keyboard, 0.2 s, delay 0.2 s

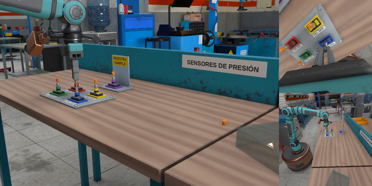R -237 196 1027, 0 100 0, 37 1 -93, 12. Camera 296, -1 25 97, 100 2 0

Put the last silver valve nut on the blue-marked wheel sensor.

> f9 x12
